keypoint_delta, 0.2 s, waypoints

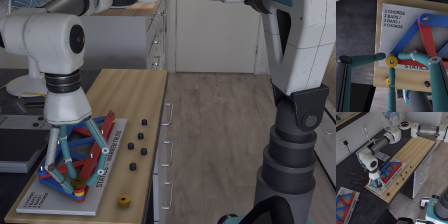R -182 444 587, 0 100 -1, 44 0 90, 33, tips 0 -23 199, 19 11 199, -20 12 199. Base. Camera 513, 0 44 90, 100 0 0

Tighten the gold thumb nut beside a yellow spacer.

R499500500534500490469500508t500500500i500500500m500500500 B500500500
